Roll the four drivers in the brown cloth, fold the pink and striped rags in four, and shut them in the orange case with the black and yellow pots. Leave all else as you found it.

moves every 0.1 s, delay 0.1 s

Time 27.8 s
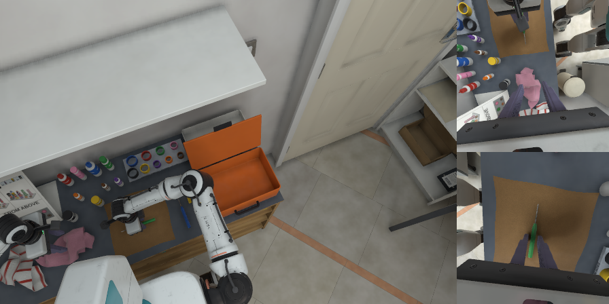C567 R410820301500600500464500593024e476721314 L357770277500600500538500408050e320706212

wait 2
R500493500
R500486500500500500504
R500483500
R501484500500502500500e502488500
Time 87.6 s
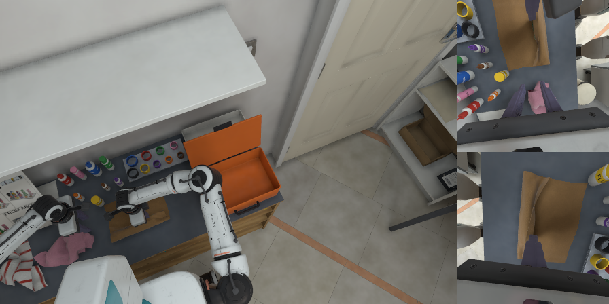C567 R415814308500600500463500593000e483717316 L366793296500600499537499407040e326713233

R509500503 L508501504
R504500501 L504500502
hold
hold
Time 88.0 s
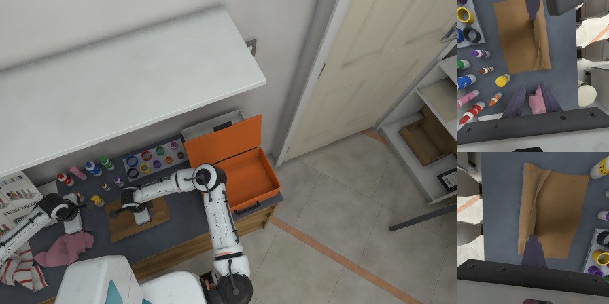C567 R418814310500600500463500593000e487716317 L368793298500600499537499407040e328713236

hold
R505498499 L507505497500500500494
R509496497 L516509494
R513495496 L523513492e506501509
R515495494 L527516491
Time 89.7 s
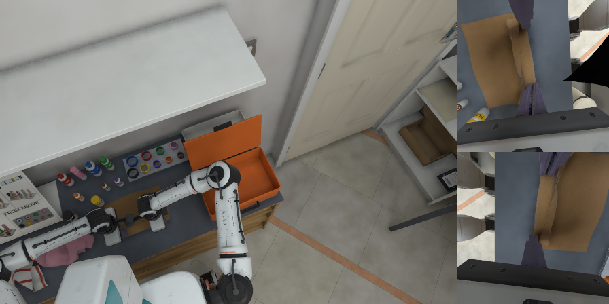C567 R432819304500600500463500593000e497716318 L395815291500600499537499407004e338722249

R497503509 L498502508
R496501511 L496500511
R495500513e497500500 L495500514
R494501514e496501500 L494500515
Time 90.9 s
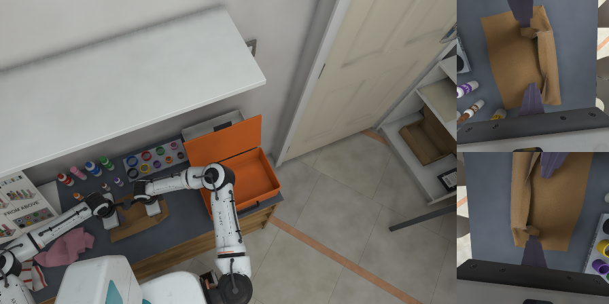C567 R426820319500600500463500593000e493719318 L389819306500600499537499407000e342725253

R499500503
hold
hold
R495495500500500500507 L495496500500500500507
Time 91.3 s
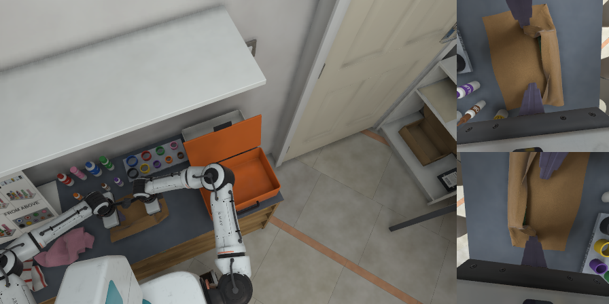C567 R425820320500600500463500593000e493720318 L389819307500600500537500407000e342726253

R490490501500500500509 L491492500500500500509
R487488504 L488490502
R486489509500500500511 L487491506500500500511
R487493515 L487494514
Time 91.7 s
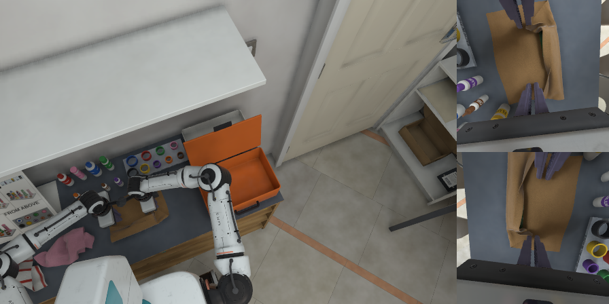C567 R421816321500600500463500593018e490719318 L385816307500600500537500407018e340725252

R489498521500500500512 L489498520500500500512
R490501525 L490502524
R491503524 L491503525e513502511
R493506519 L493505519
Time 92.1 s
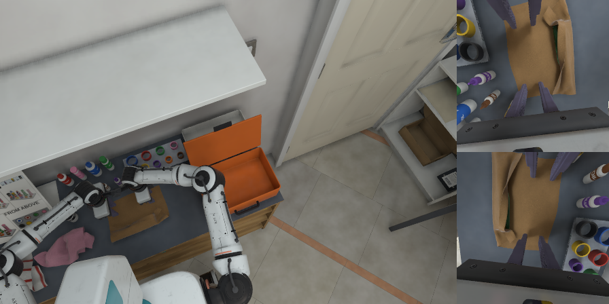C567 R416816330500600500463500593031e485721317 L380816316501600499537499407031e342726254

R496508512 L496508512
R498508506 L498509506
R499507503e496501499 L499507503
hold
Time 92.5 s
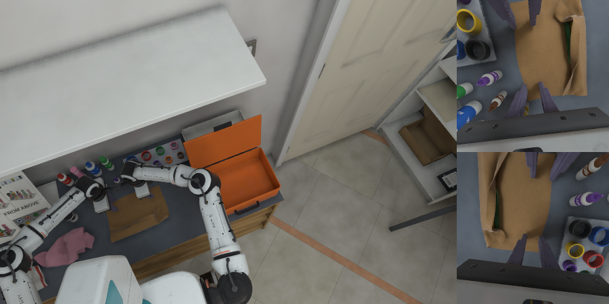C567 R414819335500600500463500593031e482725316 L378819321501600500537499407031e346728257

L500501500
hold
R500500500
L500501500
R500503499 L500503500
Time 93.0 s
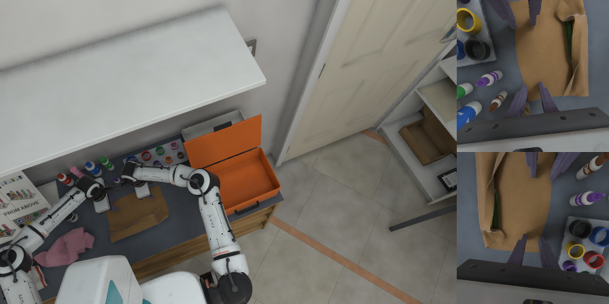C567 R414819335500600500463500593031e481725315 L378819321500600500537500407031e347728257

R500506499 L500505499
R500506500 L500506499
R500504500 L500505500
R500502500
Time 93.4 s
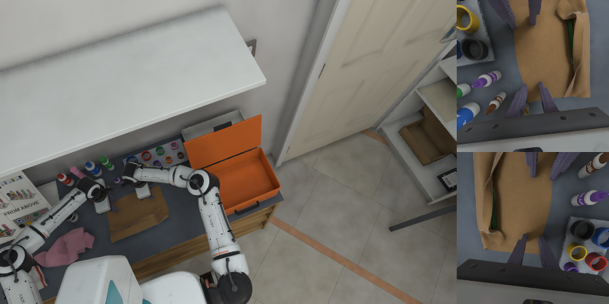C567 R414821335500600500463500593031e481726315 L378821321500600500537500407031e347729257

R500502500 L500502500
R500502500500500500496 L500502500500500500496
hold
hold
hold
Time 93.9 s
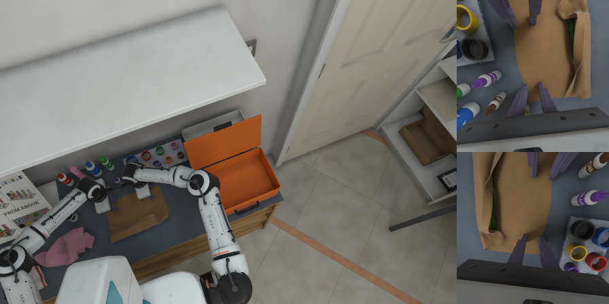C567 R414821335500600501463499593028e481726315 L378821321500600500537500407027e347729257

R500502499499500500494 L500502499499500500495
L501502499
R501502497500500500495 L501502497500500500494
R501502496 L502502496
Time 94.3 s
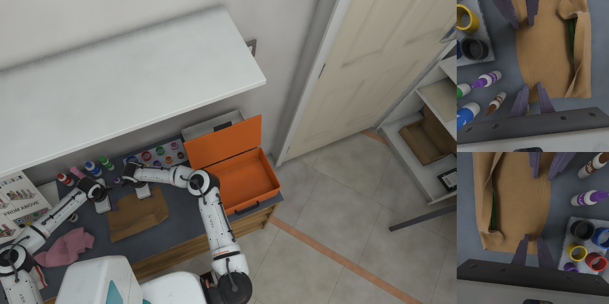C567 R414821335500600500464500593017e481726315 L378821321500600500537500407017e347729257

R502502496499500499495 L502502496499500500495
R502502496 L501502496
R502502496499500500496 L501502496499501500496
R502502496 L501502495
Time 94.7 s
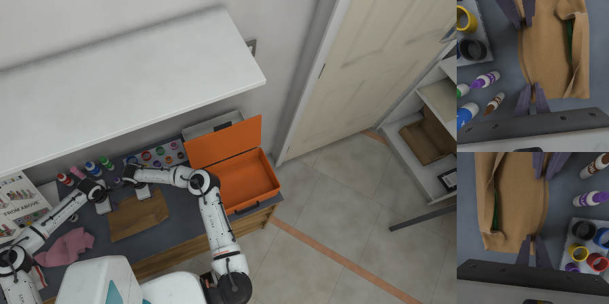C567 R414821334500600500463500593007e482726315 L378821320500600500537500407006e346729257

R502502496500500500497 L501502496500500499497
R502502496 L501502496
R502502496 L501502496499500500500
L501502496
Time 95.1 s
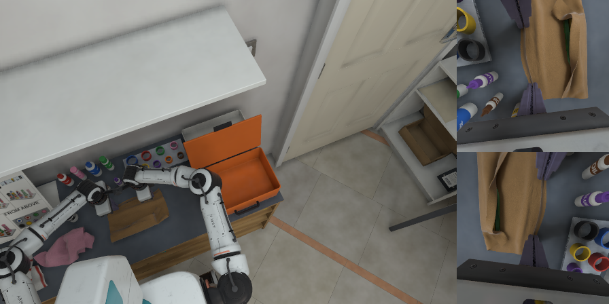C567 R415821333499600501464499593002e483725316 L379821319500600501537501407002e345729256

R501502498499500499497
hold
hold
R501502498500500500504
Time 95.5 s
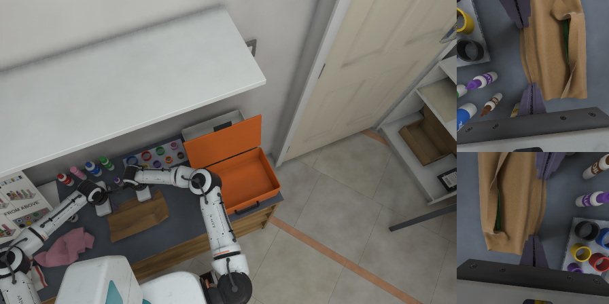C567 R415821333500600500464500593002e483725316 L379821318500600500537500407002e345729256

hold
hold
hold
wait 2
R501497498 L501497497
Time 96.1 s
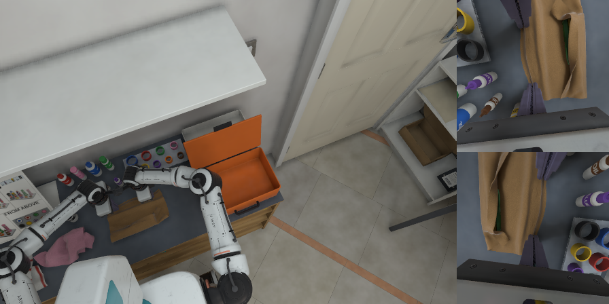C567 R415821332499600501464499593002e483725316 L379821318500600500537500407002e345729256

R502492496 L501492495
R502486495 L502486495
R502483494 L502483494
R503482494501500500500 L502482493501500501500
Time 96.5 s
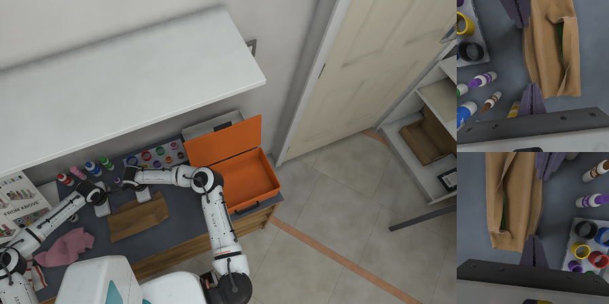C567 R416817331500600501464499593002e484723316 L380817316500600500537500407002e344727255

R503483492502500501500e507482501 L503483492503500501500
R504483491503500501500e508483501 L504483491503500501500
R504483490503500501500e510486501 L504483490503500501500
R504486489502500501500e508486500 L504485489503500501500
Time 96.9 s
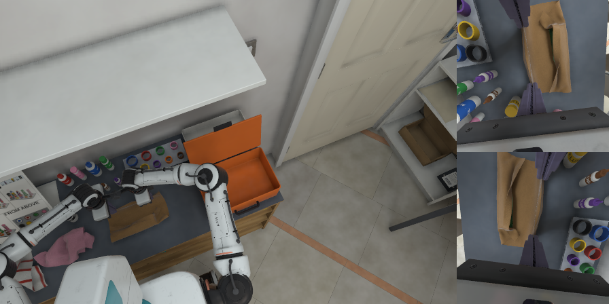C567 R417810327498600504463496593002e488716317 L381810313499600504537504407002e341722252

R505488488503500501500e506485499 L504488488503500501500
R505489486504500501500e508487499 L504489487503500501500e493490493
R505489486504500501500 L505490486504500502500e493489492
R506491486504500501500 L506491485505499502500e494489492
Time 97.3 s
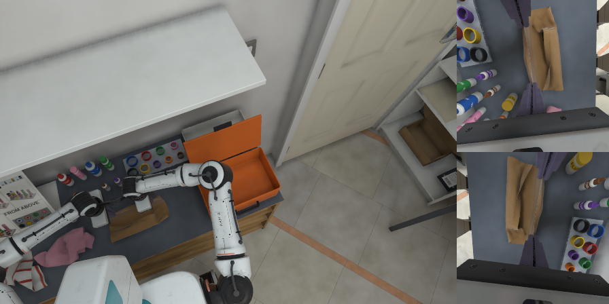C567 R419804321496599509464490593002e492710317 L383804307497600509537510407002e337718248

R507492484505500502500 L506493483504500502500
R507494483505500502500 L506493483504500502500
R506494484505500502500 L506494484505500502500
R506498484505500501500 L506498484505500502500
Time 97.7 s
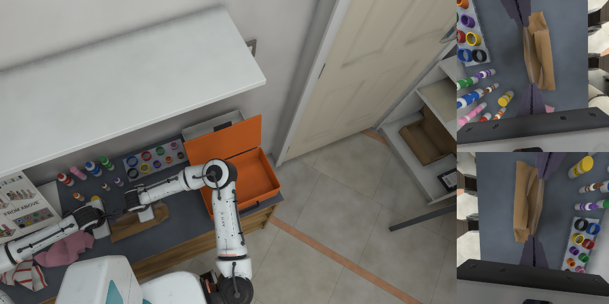C567 R422801315493598517464482592002e495705316 L386801300493598517537518409002e334714245

R505500485506500502500 L506500484506500502500
R505503485506500502500 L506503484506500502500
R506504485507500502500e493494498 L506505485506500502500
R506507485507500502500e490496498 L505507485506500503500
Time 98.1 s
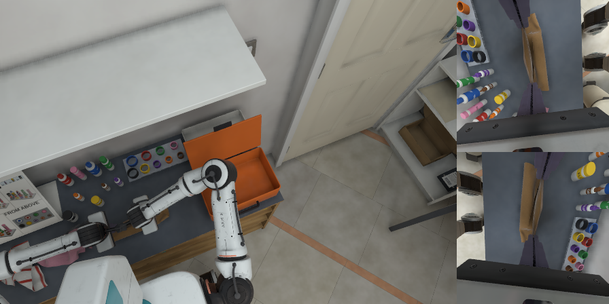C567 R425801308490596526465473590002e494702316 L389801293490596526536527411002e333713242

R505508485506500503500 L505509485506500503500
R505508488505500502500 L504508488505500502500
R503506492504500501500 L503506492503500501500
R501504496
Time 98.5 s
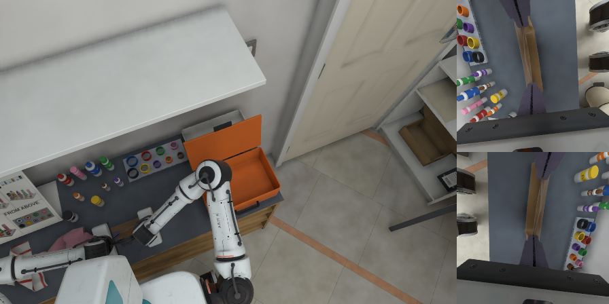C567 R427804302486593534466463587002e490702315 L391804288487593534535536413002e333715243

hold
L500500500
hold
L500500500501500500500
L500501500
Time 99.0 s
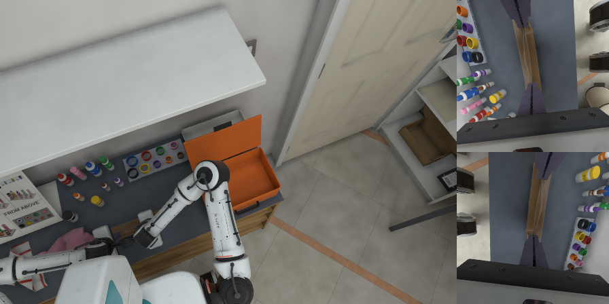C567 R427805302486593535466463586002e489703315 L391805287487593534535537414002e333716243

R501502498501500501500 L501502498501500501500
R502504496502500501500 L502504496501500501500
R503506494503500501500 L502506494502500501500
R503507493503500501500 L502507493503500501500
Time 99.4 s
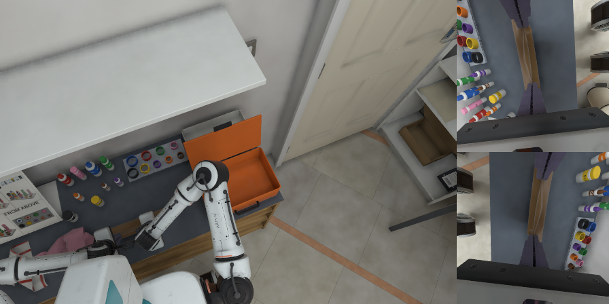C567 R428806301485592537467461586002e488704315 L392806286486592536534539414002e333717244

R502508493503500501500 L502508493504500501500
R502509494503500501500 L502509494504500501500
R502509495503500501500 L502509495503500501500
R502509496503500501500 L502509495503500501500
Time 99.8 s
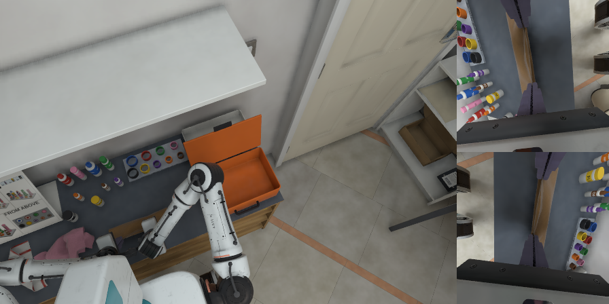C567 R429810298484590541467456584002e484707315 L393810284484590541534544416002e334721245

R502510495503500501500 L502510495503500501500
R502510495503500501500 L502510495502500501500
R501510496503500501500 L501510496502500501500e505506505
R501510497 L501510497502500501500e505506505
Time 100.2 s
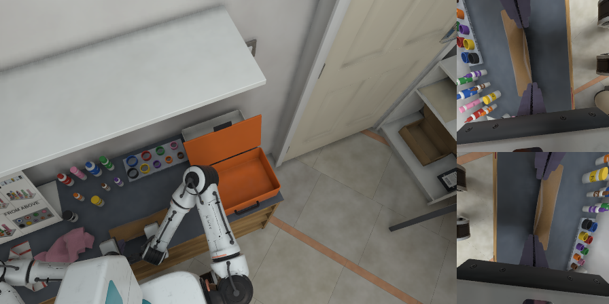C567 R430814296482588544468452582002e481711314 L393814281483588544533547418002e335725247

R501508498502500500500 L501508498502500501500
R501506499 L501506499
hold
R500501500
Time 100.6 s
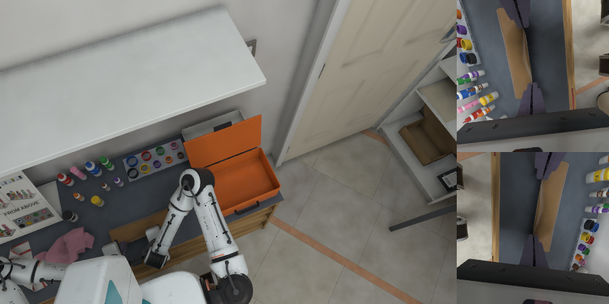C567 R430817295482587547468450581002e478715314 L394817281482587546532549419002e337728248

hold
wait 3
R500500500500500501510 L499500500501500500506
R500500500500500501506
L500500499500500500500
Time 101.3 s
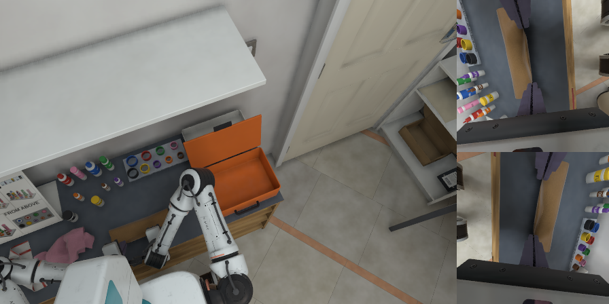C567 R430817295482587546468450581002e478715314 L394817281482587546532550419002e337728248

hold
hold
hold
hold
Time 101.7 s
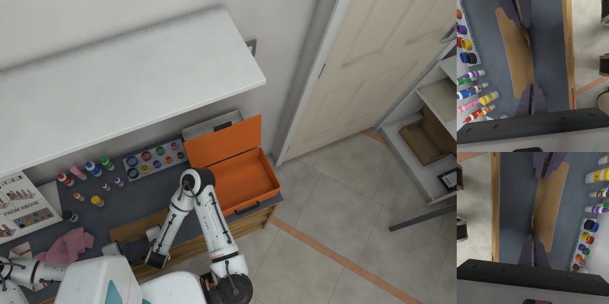C567 R430817295481587546469450581006e478715314 L394817281482587546532550419006e337728248

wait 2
R501499498 L501500499
R502498496 L501499497499500500500
R502497495499500499500 L502497494
R502496494498500499500 L502496493499500499500
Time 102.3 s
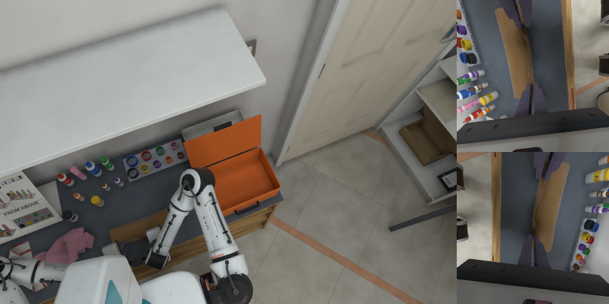C567 R431817294481587546469450581006e478715314 L394817280482587546532549419006e337728248

R502496493e500494500 L503496493498500499500
R503496493499500499500e498495499 L503496493
R503496493498500499500e499495499 L503496493498500500500
R502495493498500499500e502496501 L503496493498500499500
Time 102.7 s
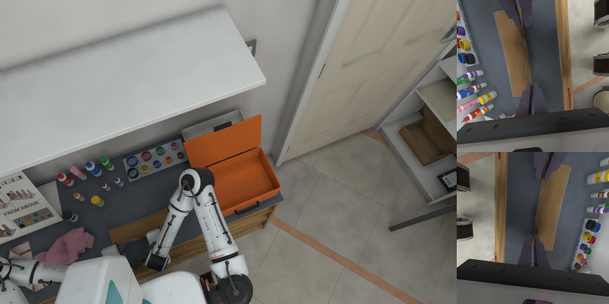C567 R432815291483588544468452582006e477714313 L395815277483588544533547418006e337728248

R502496493497500499500e502495500 L503496493497500499500
R502496493497500499500e502496500 L502495493497500499500
R503495493497500499500 L502495494497500499500
R503495494497500499500 L502496494497500499500
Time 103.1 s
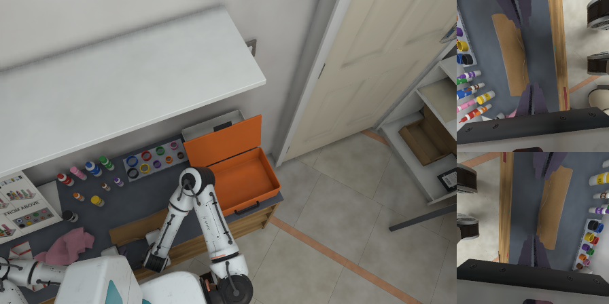C567 R433813288484590541467456584006e478712313 L396813274484590541533544416006e337726248

R502496496 L502496495498500499500
R501498496499500499500 L501497496
hold
L500500500499500500500
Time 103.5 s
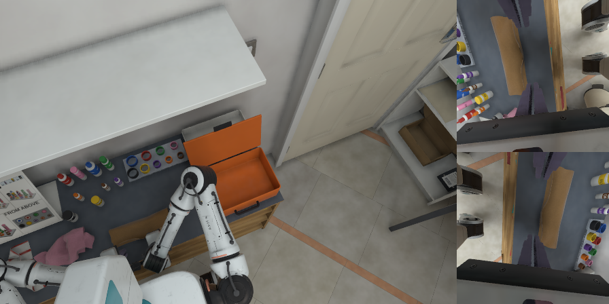C567 R434811286485591538467459585006e479710314 L397811272485591538534541415006e336725247

hold
L500500500500500500500
L500500500
R499499501499500500506 L499499500
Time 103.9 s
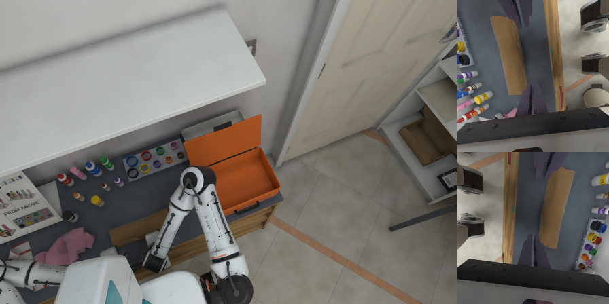C567 R434811286485591538466459585006e479710314 L397811272485592537534540415006e336725247

R496495503497500500500 L496495500497500499500
R493492507495500499519 L491490500493500497505
R489490511493500497500 L484485500489500496500
R486488513491500496512 L480482500486500495510
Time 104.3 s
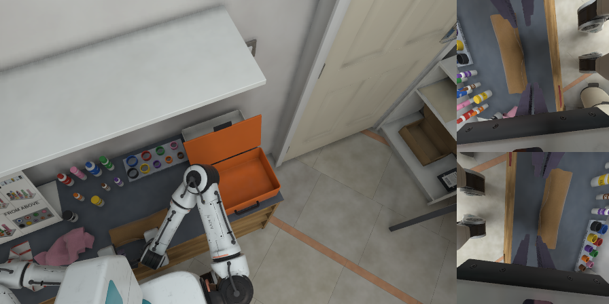C567 R432810287486593534466463587026e482708314 L395809271487594533535535413006e333721244

R485489513491500496500 L478480499485500495500
R485491512490500497512 L477479500485500494514
R484494510490500497500 L476479500485500494500
R484497510491500497505 L474479500487500495504
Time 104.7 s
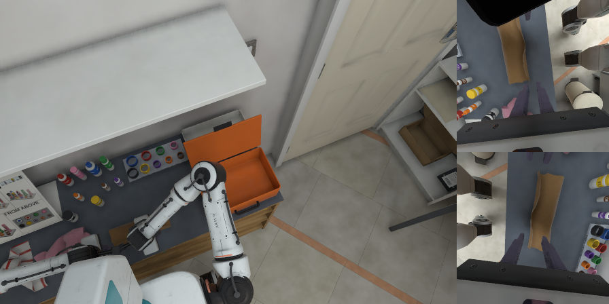C567 R426805293492597521464477591050e487705315 L386801271495599512537513408020e325712230

R484502511492499497500 L471478501492500497500
R483504512494500498504 L466476502497500499505
R482507511495500498500 L463476503
R482509510496500498504 L461477504500499501504
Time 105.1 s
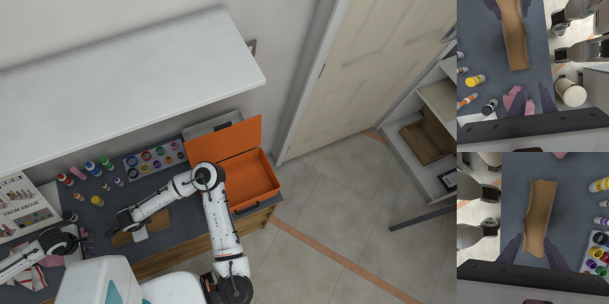C567 R418805297496600509464490593059e486709315 L373791272501600500537499407029e321710219

R485511509496500498500 L464480504
R488512507496500499500 L469483503e498495485
R493512503496500500500 L477487503
R497512501498500500500e495507499 L484492503500499501504
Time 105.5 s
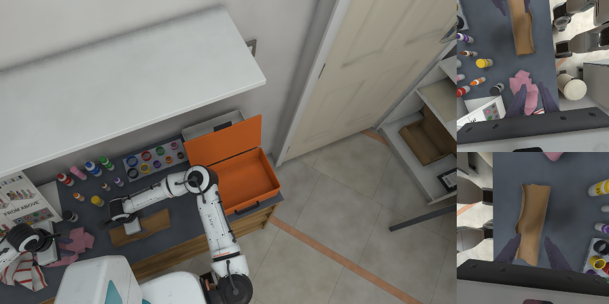C567 R412810301500600502463498593063e480715315 L358782273501600500538500407033e319708209

R499513500e496505499 L488495502
R500513500500500500500e496505499 L489495501
R501514500e499507500 L491496502500500500500
R500515500 L494497502
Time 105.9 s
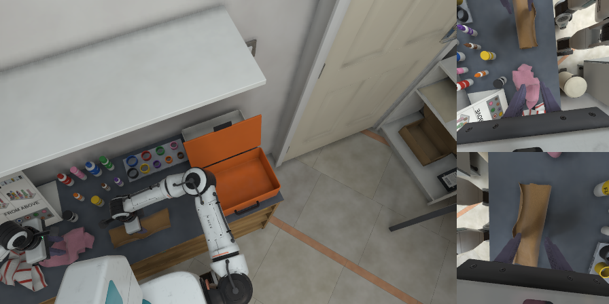C567 R411815301500600500463500593063e479718314 L352779274500600500539500408037e318708206

R500513500 L497499501
R500509500 L498500500500500500503
hold
R500501500
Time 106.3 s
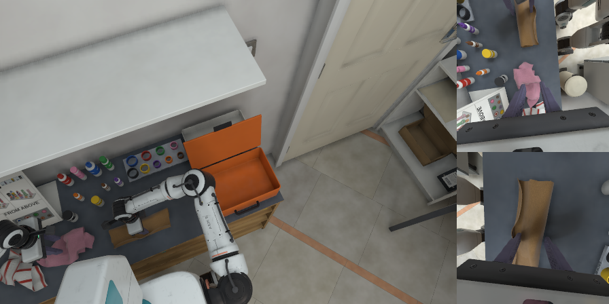C567 R411821301500600500463500593063e478722314 L350778274501600500539500408037e318708206

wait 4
R500500500500500500497
hold
hold
hold
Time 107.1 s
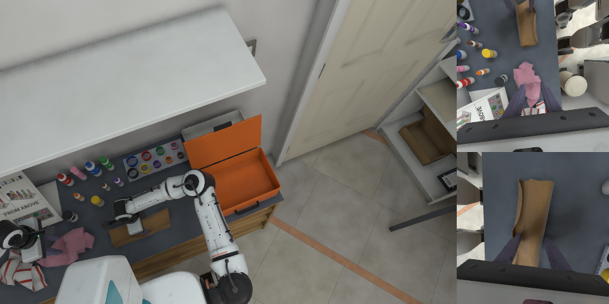C567 R411821301500600500463500593063e478722314 L350778274501600500539500408040e318708206

R500500500500500500497
hold
R500500500500500500497
hold
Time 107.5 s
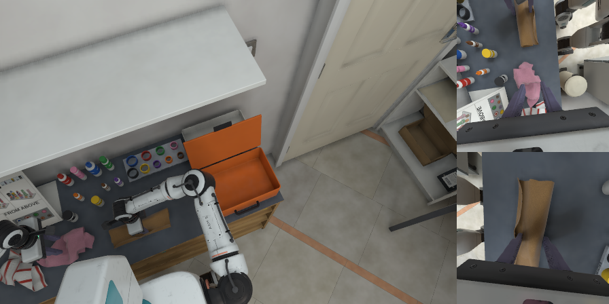C567 R411821301500600500463500593053e478722314 L350778274501600500539500408040e318708206

R500500500500500500497
hold
R500500501500500500497
hold
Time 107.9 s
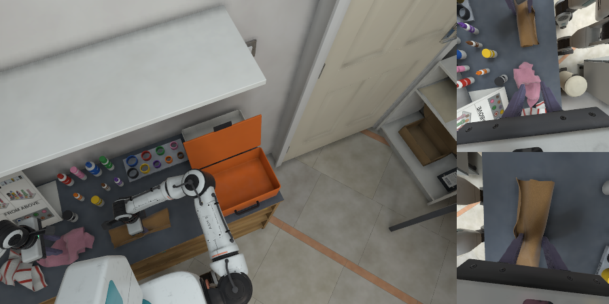C567 R411821301500600500463500593048e478722314 L350778274501600500539500408040e318708206

hold
hold
R500500500500500500497
hold
R500500500500500500497
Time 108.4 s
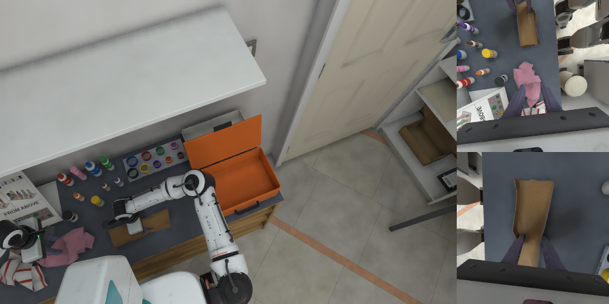C567 R411821301500600500463500593045e478722314 L350778274501600500539500408040e318708206

hold
R500501500500500500497
hold
hold
